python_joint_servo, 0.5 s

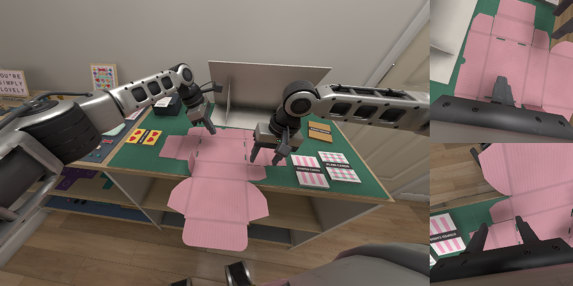R joints 84 68 -88 126 87 -82 -102, 355 -233 80, 4 10 -99, 33 94 11, 60. L joints 85 -5 -87 44 107 -78 -64, 517 -107 90, -16 -41 -90, -94 34 2, 0. Torso joints 417. Base. Head -14 45. Camera 119 -19 433, 69 -17 -71, -24 -97 0
right.servo_j([1.461, 1.184, -1.537, 2.208, 1.517, -1.433, -1.783])
right.gripper.move(0.060)
left.servo_j([1.479, -0.080, -1.511, 0.760, 1.875, -1.359, -1.120])
left.gripper.move(0.000)
torso.move(0.417)
base.move(0.000, 0.000, 0.000)
head.move(-0.238, 0.786)

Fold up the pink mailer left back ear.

right.servo_j([1.399, 1.172, -1.568, 2.195, 1.446, -1.376, -1.780])
left.servo_j([1.377, -0.108, -1.522, 0.692, 1.822, -1.294, -1.185])
head.move(-0.236, 0.785)
